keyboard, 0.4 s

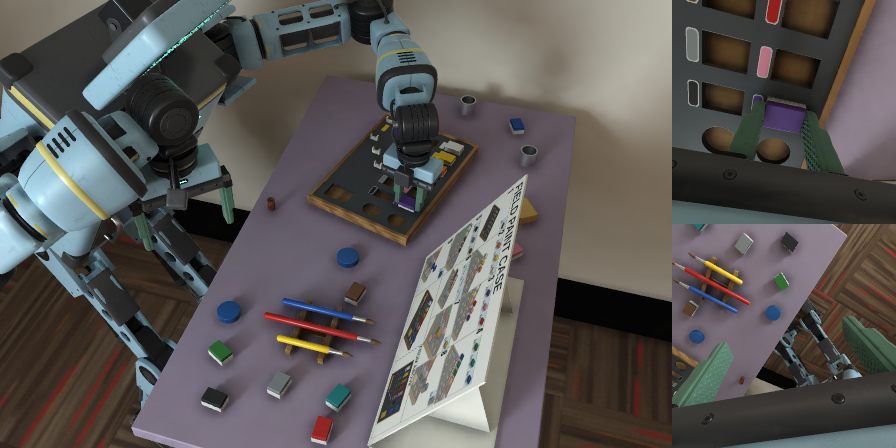R -220 735 717, 0 100 0, -90 0 -44, 110. L 144 1024 1072, 0 100 4, 84 2 -54, 37. Base. Camera 1060, -1 71 70, 100 1 0

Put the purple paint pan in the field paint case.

L> w1 k1 z15
